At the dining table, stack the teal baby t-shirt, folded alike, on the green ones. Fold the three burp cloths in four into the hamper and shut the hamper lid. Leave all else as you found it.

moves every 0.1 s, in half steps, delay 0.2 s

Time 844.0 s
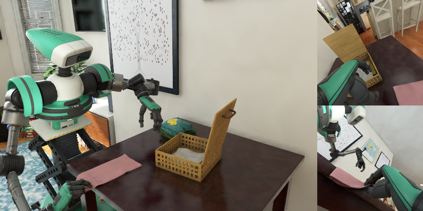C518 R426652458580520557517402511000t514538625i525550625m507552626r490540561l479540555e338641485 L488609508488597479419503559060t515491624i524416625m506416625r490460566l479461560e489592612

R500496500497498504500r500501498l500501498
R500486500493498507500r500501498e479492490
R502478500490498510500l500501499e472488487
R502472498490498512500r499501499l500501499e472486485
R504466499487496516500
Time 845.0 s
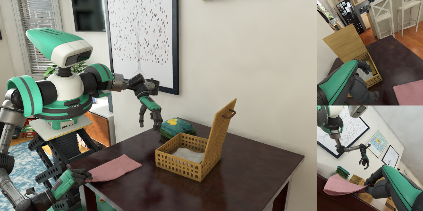C518 R428641458572542555533409526000t514538625i525549625m507552626r490543556l478541551e329636479 L488609508488597479419503559060t515491624i524416625m506416625r490460566l479461560e489592612

R510464502488508520500
R510464502488506520500
R509464504487506518500e477462468
R511464504487508518500
R511466506489508518500
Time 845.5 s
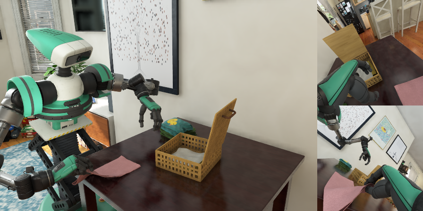C518 R430631458565561545551421534000t514538625i525549625m507552626r490543556l478541551e322629474 L488609508488597479419503559060t515491624i524416625m506416625r490460566l479461560e489592612

R511464506489506518500
R511466506488506520500
R511464506486508520500
R511464508487508518500
R510466510489506518500
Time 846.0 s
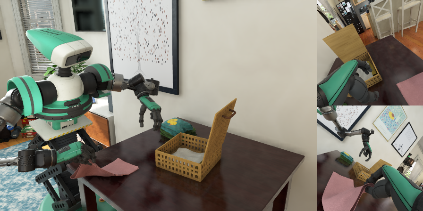C518 R433622459555577533567436539000t514538625i525549625m507552626r490543556l478541551e319619465 L488609508488597479419503559060t515491624i524416625m506416625r490460566l479461560e489592612

R510466510491510517500
R510464512493516515500
R510464514495518515500
R510466514498518514500
R510466514498518514500
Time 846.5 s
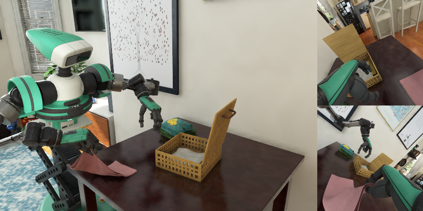C518 R436612461543588520580452537000t514538625i525549625m507552626r490543556l478541551e320608458 L488609508488597479419503559060t515491624i524416625m506416625r490460566l479461560e489592612

R512466514498520514500
R513466517498520514500
R513464519498520514500
R513464519496520513500
R515466519496520513500
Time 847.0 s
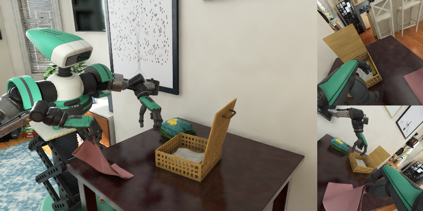C518 R438603465533594511591465523000t514539625i525549625m507552626r490543556l478541551e325602454 L488609508488597479419503559060t515491624i524416625m506416625r490460566l479461560e489592612

R515466519498520514500
R513464521498520512500
R513468519496518511500
R513472519496516511500
R509478516498512510500
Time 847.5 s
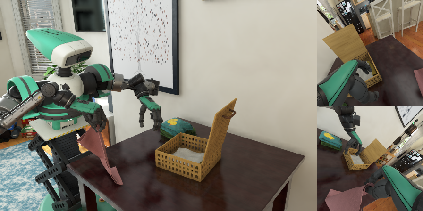C518 R442593470522597503597478506000t514539625i525549625m507552626r490543556l478541551e338597450 L488609508488597479419503559060t515491624i524416625m506416625r490460566l479461560e489592612

R506482511499510508500
R503492507
R502498502
hold
hold
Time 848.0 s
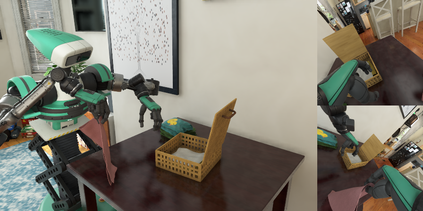C518 R444587473514599499599486496000t514539625i525549625m507552626r490543556l478541551e349592448 L488609508488597479419503559060t515491624i524416625m506416625r490460566l479461560e489592612

hold
hold
hold
hold
hold
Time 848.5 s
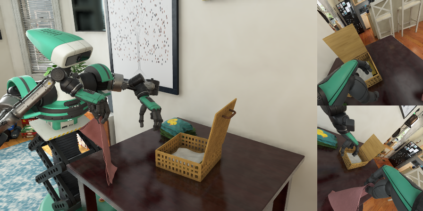C518 R444587473514599499599486496000t514539625i525549625m507552626r490543556l478541551e349592448 L488609508488597479419503559060t515491624i524416625m506416625r490460566l479461560e489592612

hold
hold
hold
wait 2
R500496498500506500500 L500500500
R501492496500512500500 L500498500498498500500
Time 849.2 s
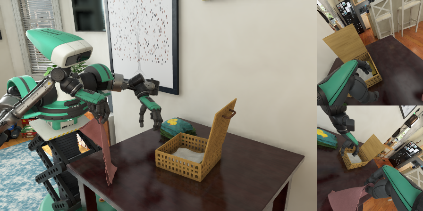C518 R444587473514599499599486496000t514539625i525549625m507552626r490543556l478541551e349592448 L488609508488597479419503559060t515491624i524416625m506416625r490460566l479461560e489592612

R499486496500516502500 L500496500
R499480494500518502500e515474497 L500496500496498499500
R501478492500522502500e519470497 L500494498496498499500
R501476492498526502500 L500496498496496499500
R502476490498528502500 L500494498496496499500
